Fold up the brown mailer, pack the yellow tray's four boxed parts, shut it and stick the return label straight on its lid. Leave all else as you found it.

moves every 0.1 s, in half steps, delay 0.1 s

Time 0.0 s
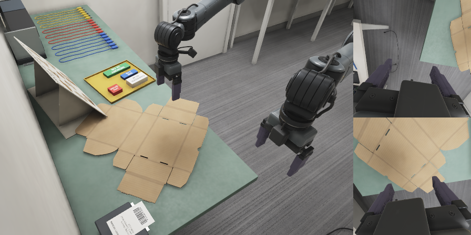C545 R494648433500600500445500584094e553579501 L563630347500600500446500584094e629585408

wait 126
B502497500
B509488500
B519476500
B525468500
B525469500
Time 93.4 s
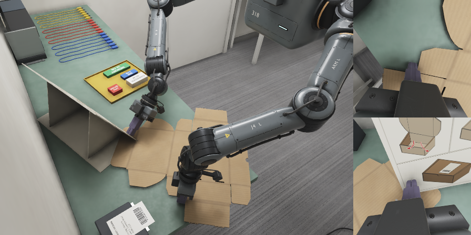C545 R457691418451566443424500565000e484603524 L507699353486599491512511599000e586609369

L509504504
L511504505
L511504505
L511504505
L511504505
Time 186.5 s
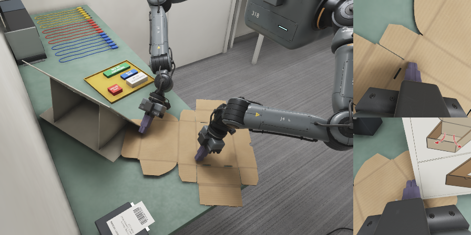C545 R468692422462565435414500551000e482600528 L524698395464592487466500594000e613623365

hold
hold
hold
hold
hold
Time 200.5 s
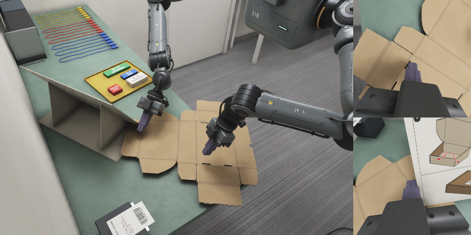C545 R465689421462565435413500550000e481599530 L534680387464592487466500594000e621615359

R477500511500504500500 L557458454
R475500515500504500500e498496504 L535476473
R473500516500506500500e498494508 L511494492
R467500518500506500500e498494508
R470502517500506500500
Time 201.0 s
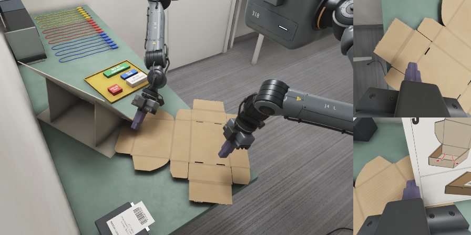C545 R458689425459565436416500554000e481597532 L541676382464592487466500594000e631610356

R473500516500506500500
R473502514500504500500
R471502515500504500500
R473502516500506500500
R475500515500506500500
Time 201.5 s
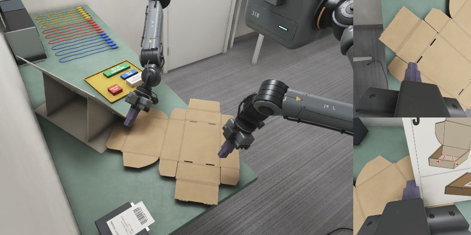C545 R451689429456565438418500558000e481598534 L541676382464592487466500594000e630610356

R478500514500504500500
R479500512500504500500
R482500509
R489500504
hold
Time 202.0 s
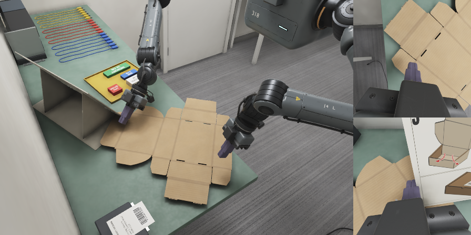C545 R447689431454565439420500560000e481598536 L541676382464592487466500594000e630610356

hold
hold
hold
hold
R501500498
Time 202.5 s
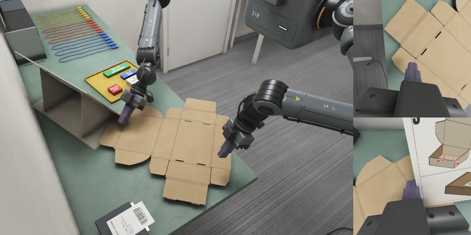C545 R447689431455565439420500560000e481598536 L541676382464592487466500594000e630610356

R502500496
hold
hold
hold
hold
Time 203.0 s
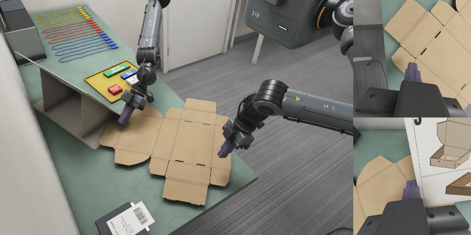C545 R447689431455565439420500560000e481598535 L541676382464592487466500594000e630610356

hold
hold
hold
hold
hold
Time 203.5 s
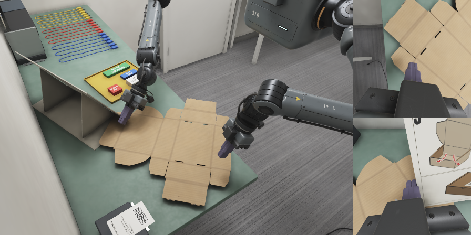C545 R447689431455565439420500560000e481598535 L541676382464592487466500594000e630610356

hold
hold
hold
hold
hold
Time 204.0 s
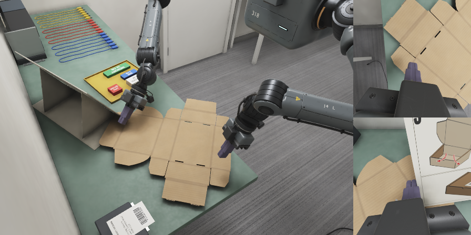C545 R447689431455565439420500560000e481598535 L541676382464592487466500594000e630610356

hold
hold
hold
hold
hold
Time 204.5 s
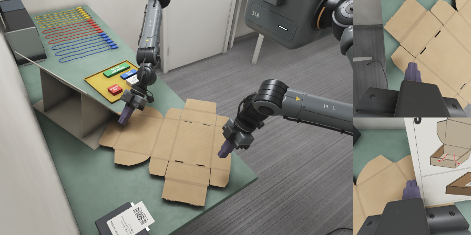C545 R447689431455565439420500560000e481598535 L541676382464592487466500594000e630610356

hold
hold
hold
hold
hold
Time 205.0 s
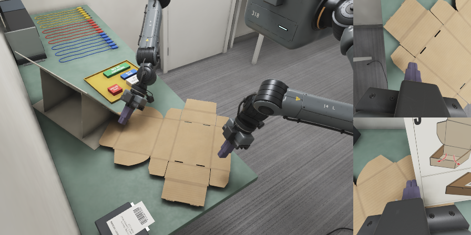C545 R447689431455565439420500560000e481598535 L541676382464592487466500594000e630610356

hold
hold
hold
hold
hold
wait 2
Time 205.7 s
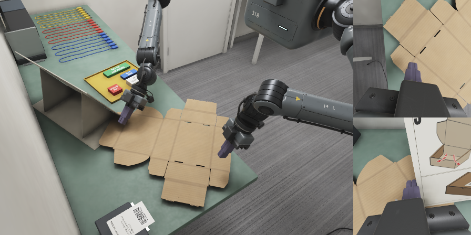C545 R447689431455565439420500560000e481598535 L541676382464592487466500594000e630610356

hold
hold
hold
hold
hold
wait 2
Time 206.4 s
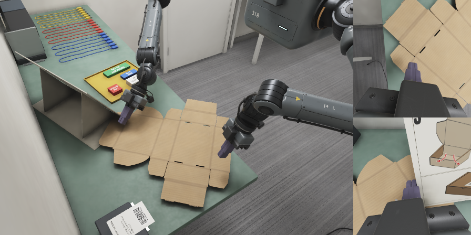C545 R447689431455565439420500560000e481598535 L541676382464592487466500594000e630610356

hold
hold
hold
hold
hold
hold
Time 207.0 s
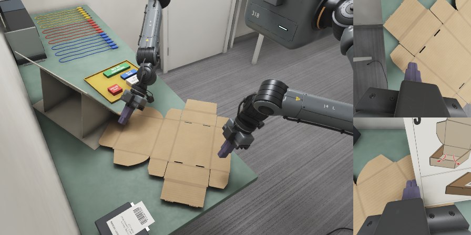C545 R447689431455565439420500560000e481598535 L541676382464592487466500594000e630610356

hold
hold
hold
hold
hold
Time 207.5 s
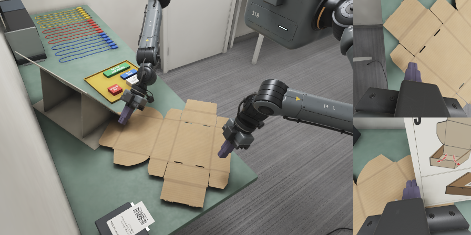C545 R447689431455565439420500560000e481598535 L541676382464592487466500594000e630610356

hold
hold
hold
hold
hold
hold
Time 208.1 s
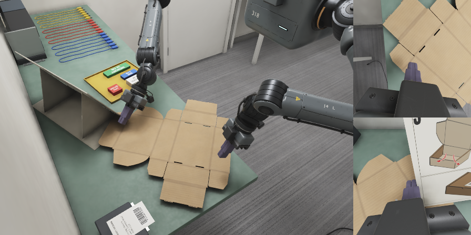C545 R447689431455565439420500560000e481598535 L541676382464592487466500594000e630610356

hold
hold
hold
hold
hold
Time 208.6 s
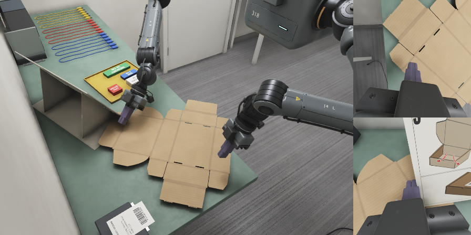C545 R447689431455565439420500560000e481598535 L541676382464592487466500594000e630610356

hold
hold
hold
hold
hold
hold
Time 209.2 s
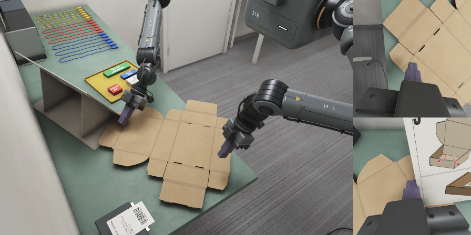C545 R447689431455565439420500560000e481598535 L541676382464592487466500594000e630610356

hold
hold
hold
hold
hold
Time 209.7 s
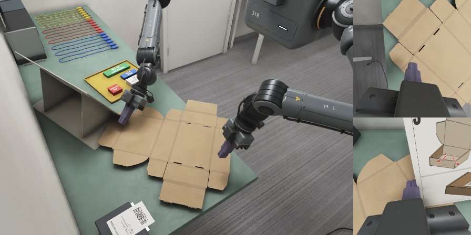C545 R447689431455565439420500560000e481598535 L541676382464592487466500594000e630610356

hold
hold
hold
hold
hold
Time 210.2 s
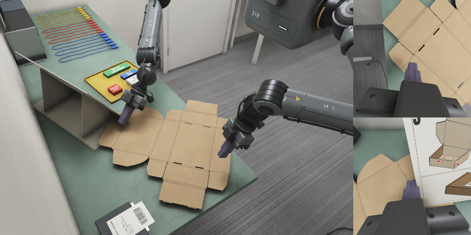C545 R447689431455565439420500560000e481598535 L541676382464592487466500594000e630610356

hold
hold
hold
hold
hold
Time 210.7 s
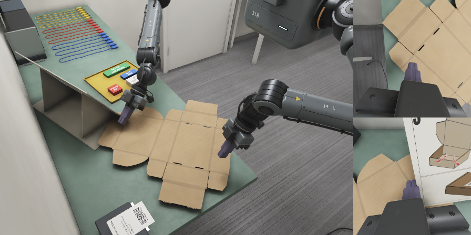C545 R447689431455565439420500560000e481598535 L541676382464592487466500594000e630610356

hold
hold
hold
hold
hold
hold
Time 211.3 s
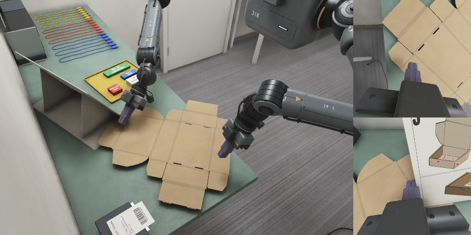C545 R447689431455565439420500560000e481598535 L541676382464592487466500594000e630610356

hold
hold
hold
hold
hold
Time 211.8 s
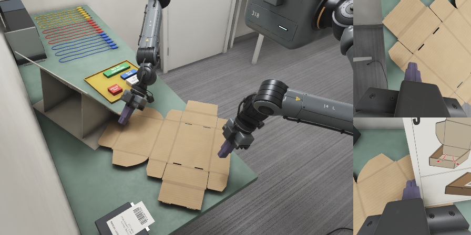C545 R447689431455565439420500560000e481598535 L541676382464592487466500594000e630610356

hold
hold
hold
hold
hold
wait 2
